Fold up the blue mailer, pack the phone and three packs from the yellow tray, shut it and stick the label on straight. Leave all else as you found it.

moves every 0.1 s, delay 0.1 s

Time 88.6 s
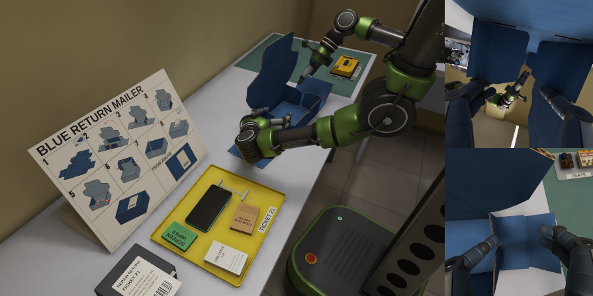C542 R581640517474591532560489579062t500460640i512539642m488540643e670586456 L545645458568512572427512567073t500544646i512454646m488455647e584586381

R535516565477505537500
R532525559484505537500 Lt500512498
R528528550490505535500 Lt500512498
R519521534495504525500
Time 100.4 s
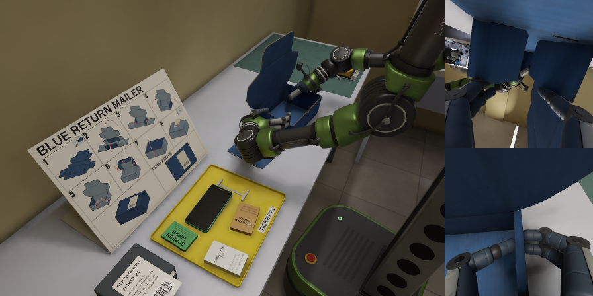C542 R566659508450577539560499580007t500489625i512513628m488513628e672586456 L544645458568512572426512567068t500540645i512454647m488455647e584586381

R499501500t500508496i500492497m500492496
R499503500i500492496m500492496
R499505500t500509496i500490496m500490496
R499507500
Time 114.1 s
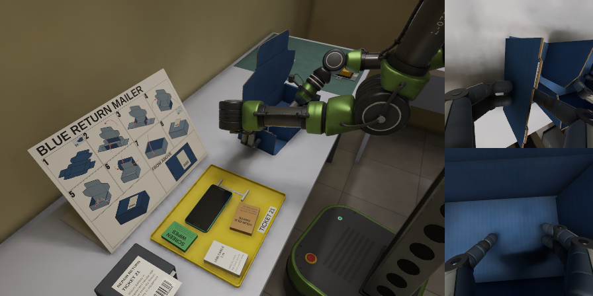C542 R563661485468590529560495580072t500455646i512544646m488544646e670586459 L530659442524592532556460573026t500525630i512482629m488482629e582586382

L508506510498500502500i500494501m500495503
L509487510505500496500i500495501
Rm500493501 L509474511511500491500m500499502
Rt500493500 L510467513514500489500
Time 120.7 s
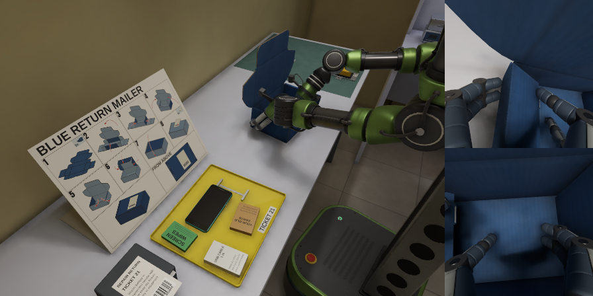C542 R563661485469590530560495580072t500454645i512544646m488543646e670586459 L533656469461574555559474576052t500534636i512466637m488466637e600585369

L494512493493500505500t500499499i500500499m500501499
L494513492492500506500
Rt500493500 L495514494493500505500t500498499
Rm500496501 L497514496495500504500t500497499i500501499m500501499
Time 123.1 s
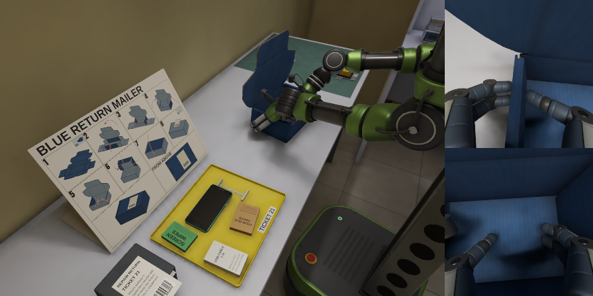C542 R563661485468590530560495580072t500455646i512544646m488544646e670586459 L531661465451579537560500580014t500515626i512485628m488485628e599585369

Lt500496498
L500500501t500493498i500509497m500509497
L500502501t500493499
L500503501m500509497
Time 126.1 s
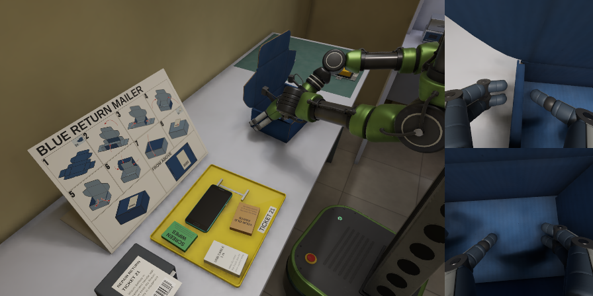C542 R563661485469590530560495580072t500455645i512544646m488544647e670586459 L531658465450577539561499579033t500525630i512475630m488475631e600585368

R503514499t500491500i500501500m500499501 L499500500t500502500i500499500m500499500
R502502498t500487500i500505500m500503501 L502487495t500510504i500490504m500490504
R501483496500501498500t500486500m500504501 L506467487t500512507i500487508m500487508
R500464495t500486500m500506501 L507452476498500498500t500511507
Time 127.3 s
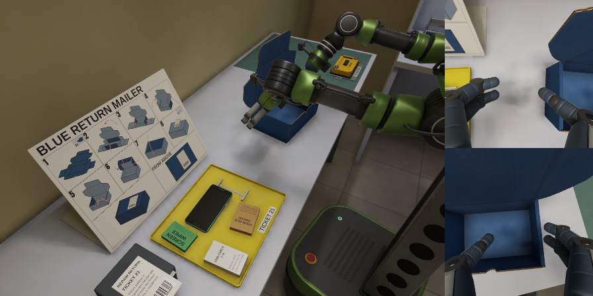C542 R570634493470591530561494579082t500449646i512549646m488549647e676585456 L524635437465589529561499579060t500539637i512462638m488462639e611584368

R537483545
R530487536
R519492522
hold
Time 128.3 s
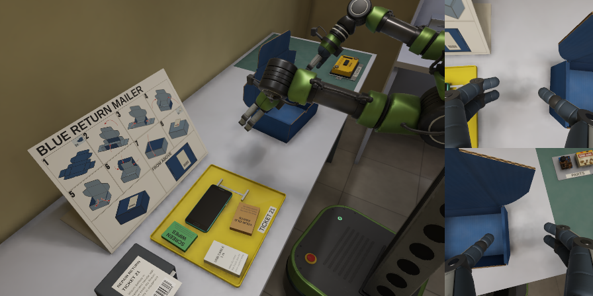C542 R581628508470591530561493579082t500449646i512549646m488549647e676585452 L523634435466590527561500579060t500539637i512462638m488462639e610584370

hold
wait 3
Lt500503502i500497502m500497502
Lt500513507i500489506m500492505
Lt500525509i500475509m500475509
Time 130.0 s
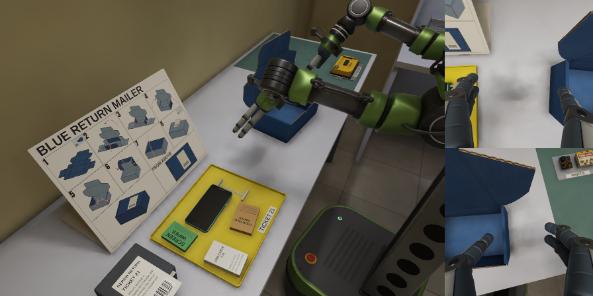C542 R581628508470591530561493579088t500447647i512552647m488552648e676585452 L523634435466590527561500579126t500575645i512426647m488426647e610584370

Rt500485498i500516498m500517498
Rt500491499i500511499
Rt500495499
hold
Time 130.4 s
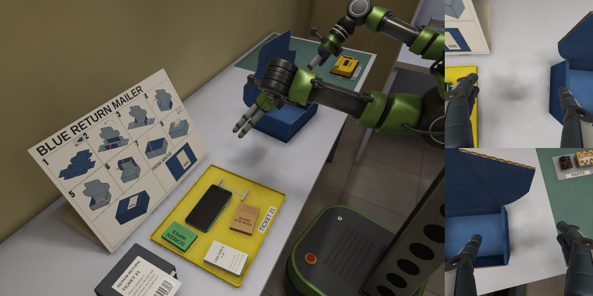C542 R581628508470591530561493579126t500427646i512572647m488572647e676585452 L523634435466590527561500579126t500575645i512426647m488426647e610584370

R501500500t500501500i500498500m500498500 L500500499500499499500t500498500i500502500m500502500
R512500512t500510500i500489500m500489500 L493504484500489495500t500490500i500510500m500510500
R527499529t500512500i500488500m500488500 L482509464501474490500t500488500i500512500m500512500
R531499533t500511500i500489500m500489500 L472514445502460486500t500489500i500511500m500511500
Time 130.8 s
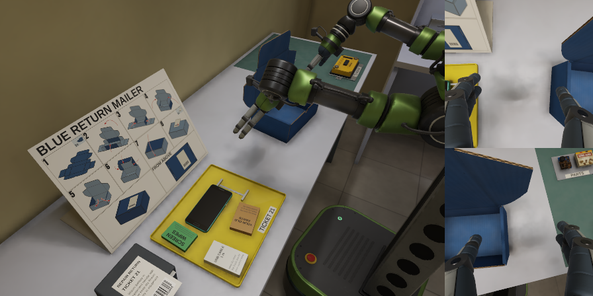C542 R583628509470591530561493579119t500431646i512567647m488567647e676585452 L522635433466591525557498582120t500569646i512433647m488432647e610584370

R523499524t500510499i500490499m500489499 L467517436502452485500t500489500i500511500m500511500
Rt500510500i500489500m500488500 L466518432502449487500t500497500i500500499m500500499
Rt500510500i500489500m500488500 L465518432502447488500t500496500i500503500m500503500
Rt500511500i500488500m500487500 L465518431503447489500t500497500i500504500m500504500
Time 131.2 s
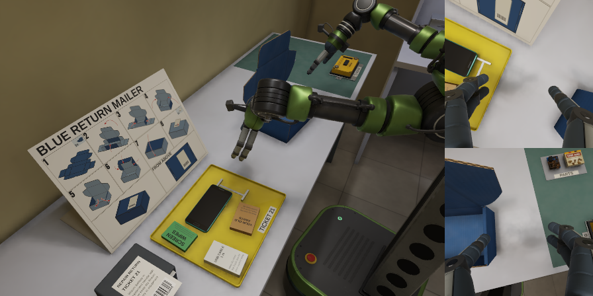C542 R589628517470591530561494579092t500444646i512554647m488553646e674585450 L512640413472595512510490599100t500559646i512442647m488442647e611584375

Rt500511500i500489500m500488500 L465518432503446489500t500496500m500505500
Rt500511500i500489500m500488500 L465518431503447488500t500496500i500505500m500505500
Rt500511500i500488500m500488500 L464518430503447487500i500502500m500502500
Rt500511500i500488500m500488500 L463519429502448484500t500500499
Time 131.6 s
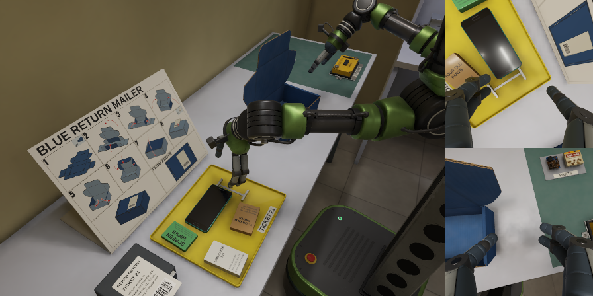C542 R590628517470591530561493579066t500457646i512541647m488539647e674585450 L501646391481598502453489588091t500555646i512447647m488446647e607585379

Rt500512500i500488500m500488500 L462519429502450482500t500499500i500501500m500502500
Rt500512500i500488500m500490500 L469514443501461484500m500501500
Rt500507500i500494500m500495500 L480508464500475490500t500499500
Rt500506500i500494500m500496500
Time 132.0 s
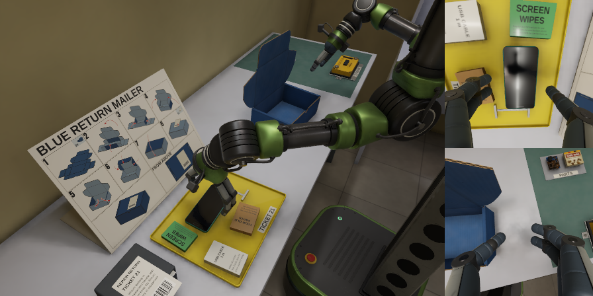C542 R589628517470591530561493579038t500471646i512527647m488526647e674585450 L491652371499600500416499554089t500554646i512447647m488448647e592586378

Rt500505498i500496499m500497499
Rt500502500i500499500m500499500
Rt500501500i500499500
B500499500
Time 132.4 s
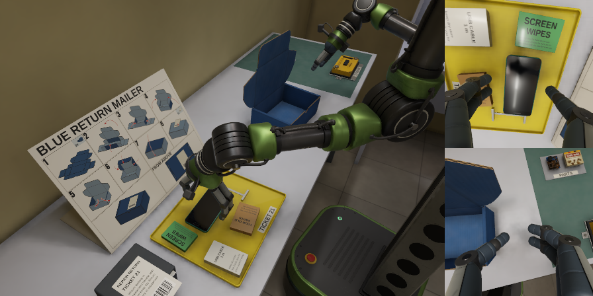C542 R590628517470591530561493579031t500475645i512523647m488523646e674585450 L490653369501600500412501548089t500553645i512448647m488448647e588586378

Rt500501500 B503492500
Rm500499500 L501499499 B505485500
L502498501 B505485500
R503501504499500500500
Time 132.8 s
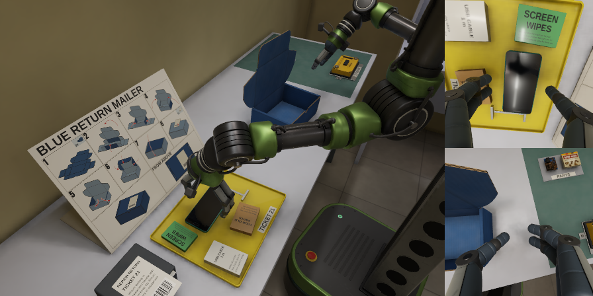C542 R591628520471591531561493579030t500476646i512523647m488523646e675585453 L491653372502600500412501548089t500554645i512448647m488448647e589586380

hold
hold
hold
hold
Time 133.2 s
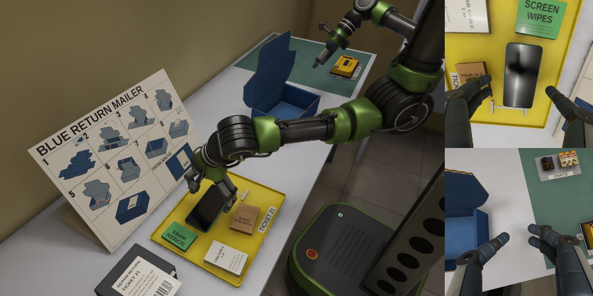C542 R592628522471591530561494579030t500476646i512523647m488523646e676585455 L492652373501600499412501548089t500554645i512448647m488448647e590586382

hold
hold
hold
hold
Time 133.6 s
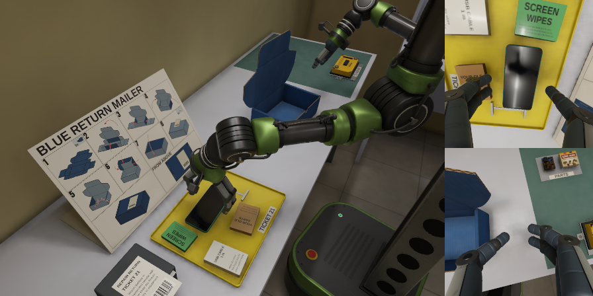C542 R592628522471591530561494579030t500476646i512523647m488523646e676585455 L492652373501600499412502548089t500554645i512448647m488448647e590586382

hold
L501513502503501499500
L501525505506502498500
L501530505
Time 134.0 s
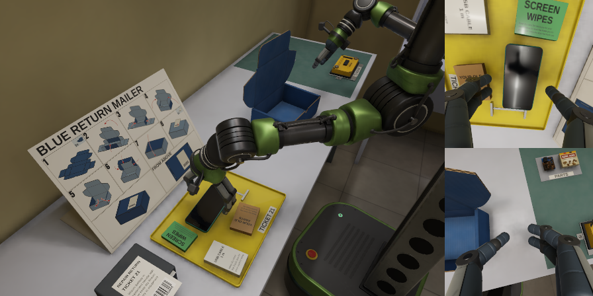C542 R592628522471591530561493579030t500476646i512523647m488523646e676585455 L492654373502600501413501549089t500554645i512448647m488448647e590586382

L501526503504501498500
L501516501
L501508500501500500500
hold
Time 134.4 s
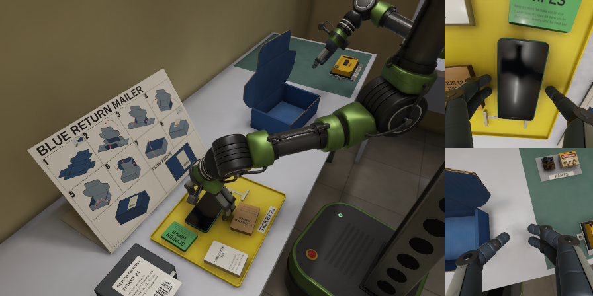C542 R591628522471591530561494579030t500476646i512523647m488523646e676585455 L492662375504600505413501550089t500553645i512447646m488448647e587586381

hold
hold
Lt500495500i500505500m500504500
Lt500488500i500513500m500512500
Lt500487500m500512500
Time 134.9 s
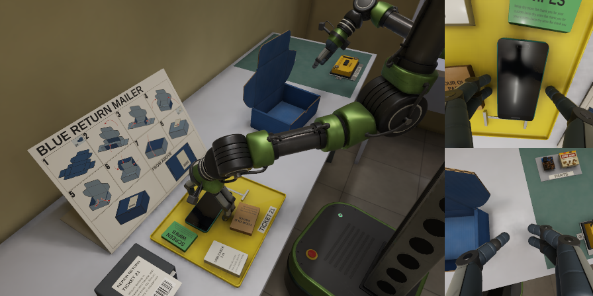C542 R592628522471591530561494579030t500476646i512523647m488523646e676585455 L492662375504600505413501550087t500553645i512447646m488449647e587586381

Lt500487500i500513501m500512500
Lt500488500i500513501m500511500
Lt500499500i500508501m500501500
Lt500495500i500504501m500504500
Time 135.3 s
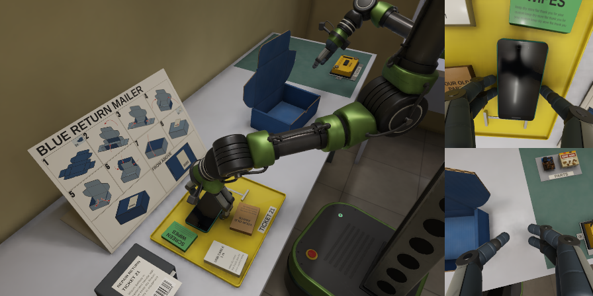C542 R592628522471591530561494579030t500476646i512523647m488523646e676585455 L492662374504600505413501550068t500542645i512456646m488458647e587586381

Lt500490499i500506500m500509499
Lt500486498i500509499m500513498
hold
Lt500486498i500511499m500514498
Li500511500
Lm500515498
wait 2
L502500501
L502497501
L502493501
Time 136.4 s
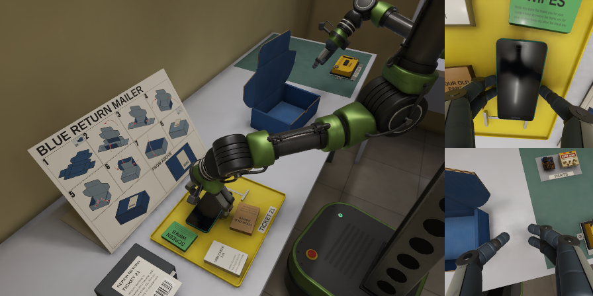C542 R592628522471591530561494579030t500476646i512523647m488523646e676585455 L492662374504600505413501550066t500541645i512457646m488458647e587586381

L501489500
L501484500
L501483499
L501486500
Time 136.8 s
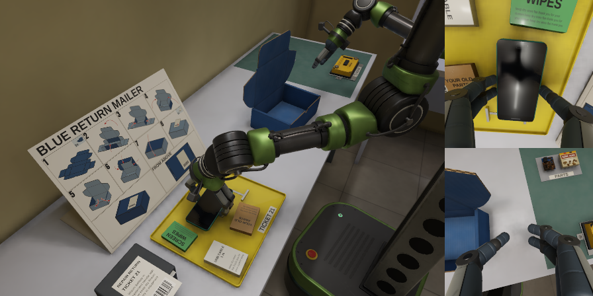C542 R591628522471591530561493579030t500476646i512523647m488523646e676585455 L492659375504600505413501550066t500541645i512458646m488458647e588586381

L501491500
hold
hold
hold
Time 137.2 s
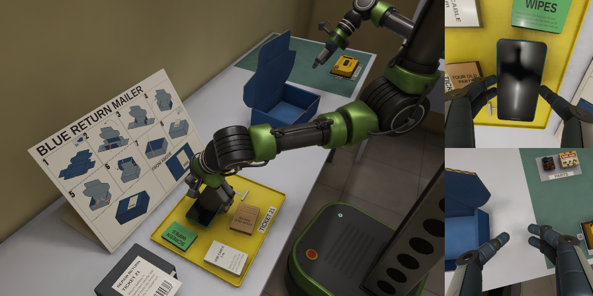C542 R591628522471591530561493579030t500476646i512523647m488523646e676585455 L492656375504600505413501550066t500541645i512458646m488458647e588586382

L506491511490514498500
L512483524481528497500
L517477534474541497500
L520476537473546498500
L522477536475549500500
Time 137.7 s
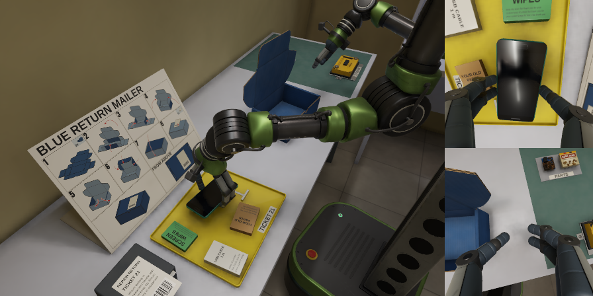C542 R591628522471591530561493579030t500476646i512523647m488523646e676585455 L494653380505599489427512567066t500541645i512458646m488458647e590586382

L523478535478550502500
L523481533480551504500
L523483532482552505500
L524485531483552507500
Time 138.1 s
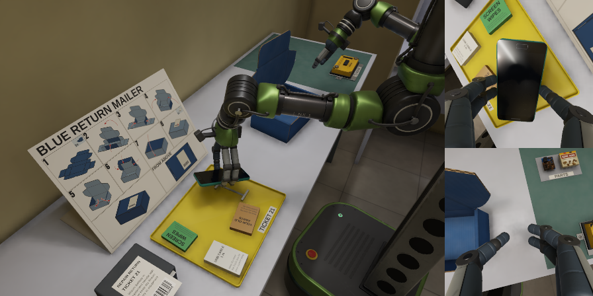C542 R592628522471591530561493579030t500476646i512523647m488523646e676585455 L501646391491593463470532590066t500541645i512458646m488458647e596586382

L524486530484552508500
L524487529485552510500
L524488528486553511500
L524489526486553512500
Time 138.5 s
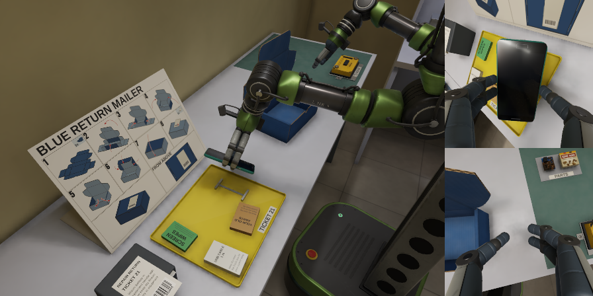C542 R592628522471591530561493579030t500476646i512523647m488523646e676585455 L507641400461583461518549585066t500541645i512458646m488458647e607585378

L524490525486553513500
L524491524486552514500
L523492524485552515500
L522492523485551515500
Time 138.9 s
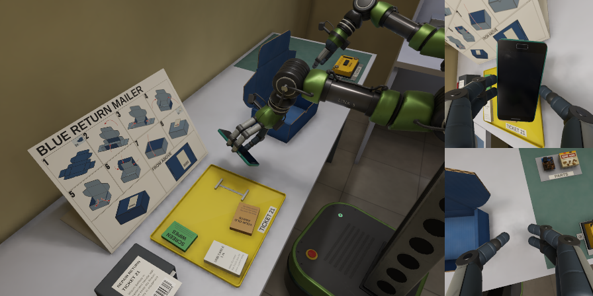C542 R592628522471591530561494579030t500476646i512523647m488523646e676585455 L513638409432571480552566555066t500541645i512458646m488458646e618582369

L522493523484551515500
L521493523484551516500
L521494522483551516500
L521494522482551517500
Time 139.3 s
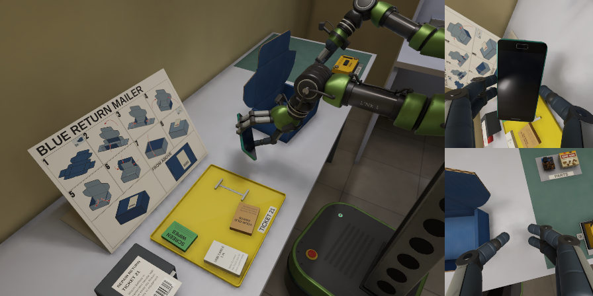C542 R592628522471591530561494579030t500476646i512523647m488523646e676585455 L520635417419557512558581510066t500541645i512458646m488459646e625578361

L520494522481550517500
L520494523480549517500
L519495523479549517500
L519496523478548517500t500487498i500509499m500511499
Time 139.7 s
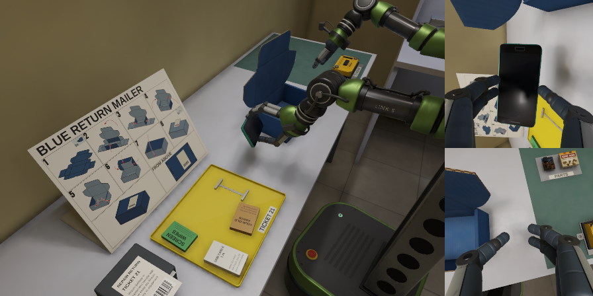C542 R592628522471591530561494579030t500476646i512523647m488523646e676585455 L526633425425548545536587466053t500535644i512464646m488465646e629575356

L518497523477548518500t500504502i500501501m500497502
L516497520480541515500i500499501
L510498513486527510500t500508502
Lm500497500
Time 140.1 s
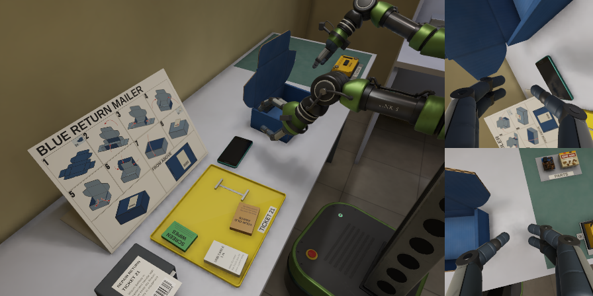C542 R592628522471591530561494579030t500476646i512523647m488523646e676585455 L532632433445550567494578437044t500530645i512469647m488470646e629574354

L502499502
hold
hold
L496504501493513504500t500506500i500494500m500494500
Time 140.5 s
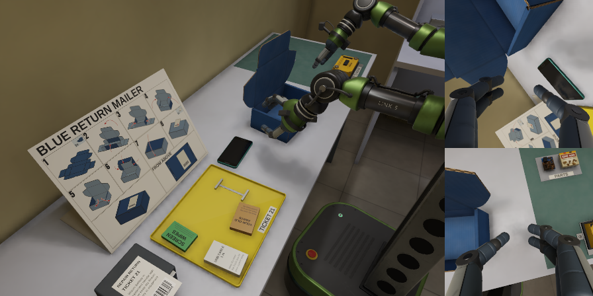C542 R592628522471591530561494579030t500476646i512523647m488523646e676585455 L533632435451552570483573434049t500533645i512468647m488467647e628574353

L491509502485526507500t500514500i500486500m500486500
L487513504479537510500t500519500i500481500m500482500
L485515504476542511500
L485515504475543512500
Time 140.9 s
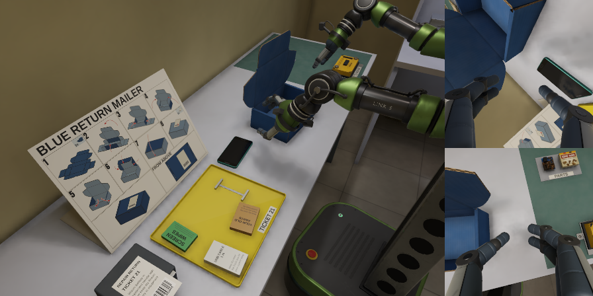C542 R592628522471591530561494579030t500476646i512523647m488523646e676585455 L532634436463558572465564431072t500545645i512456647m488456647e627576358

L485514504475544512500
L486514505475544513500
L486514505475544512500m500499500
L487514505475544513500
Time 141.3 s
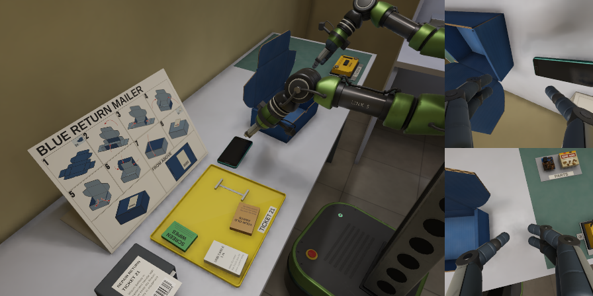C542 R592628522471591530561494579030t500476646i512523647m488523646e676585455 L527639438488574566428539443088t500553645i512448647m488449647e620581367

L487514506475543513500
L487514506475543513500
L487515506475543512500
L487514507475544512500
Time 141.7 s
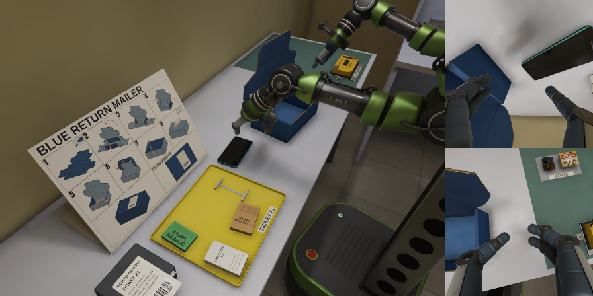C542 R592628522471591530561494579030t500476646i512523647m488523646e676585455 L523644439504589545404516476088t500553645i512448647m488448647e611584372

L488515507475544512500
L489515507475544512500
L490514506476541512500
L492510504483530509500
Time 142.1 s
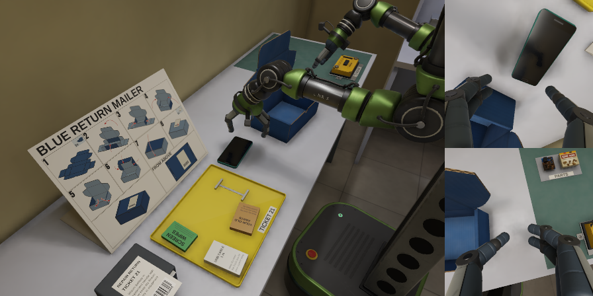C542 R592628522471591530561494579030t500476646i512523647m488523646e676585455 L519650441507599516402503521088t500553645i512448647m488448647e602585377

hold
hold
L500499500499502501500
hold
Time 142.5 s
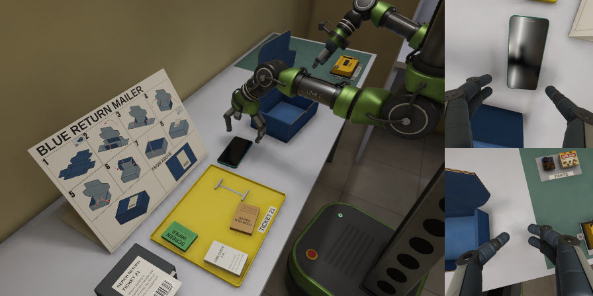C542 R592628522471591530561494579030t500476646i512523647m488523646e676585455 L517652441501600500411501545088t500553645i512448647m488448647e598586379

hold
hold
B500504501
B500514504
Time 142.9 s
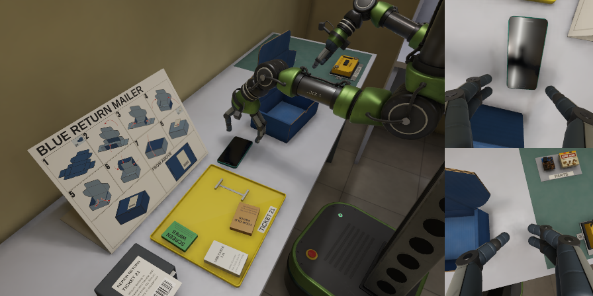C542 R592628522471591530561494579030t500476646i512523647m488523646e676585455 L517652441501600499411501546088t500553645i512448647m488448647e598586379

B500524507
B500526507
B500517504
hold
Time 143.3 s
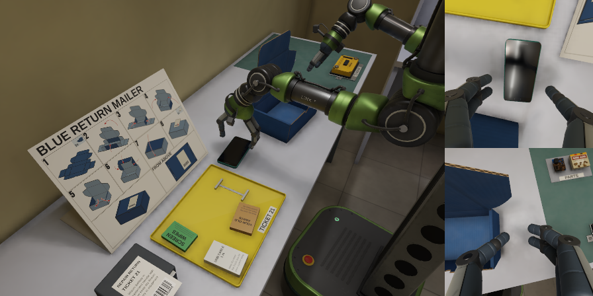C542 R584628514470591530560493580030t500476646i512523647m488523646e670585450 L510652432501600499410501544088t500553645i512448647m488448647e594586372

L504498503
hold
hold
hold
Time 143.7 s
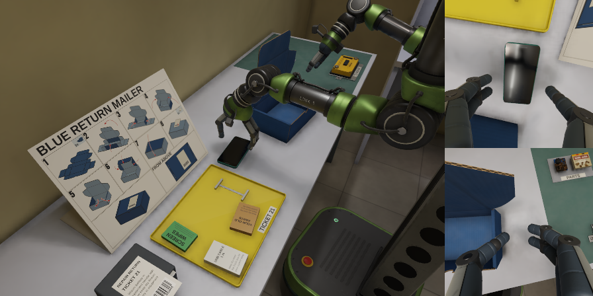C542 R584628515470591529560494580030t500476646i512523647m488523646e669585448 L511652433501600499410501544088t500553645i512448647m488448647e593586371

hold
hold
hold
hold
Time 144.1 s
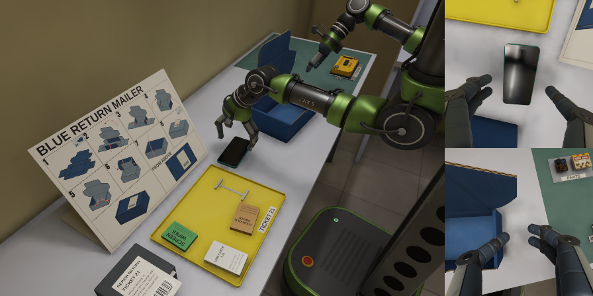C542 R583628514470591530560493580030t500476646i512523647m488523646e669585449 L510652432501600499410501544088t500553645i512448647m488448647e593586371

hold
L501511500
L501523499
L501529499
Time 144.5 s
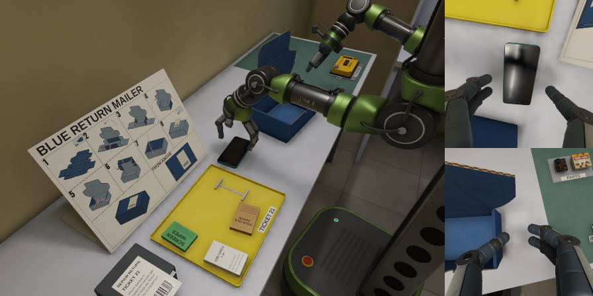C542 R584628514470591530560494580030t500476646i512523647m488523646e669585449 L511653432501600499410501544088t500553645i512448647m488448647e593586371

L501527499
L501522500
L501518500
hold
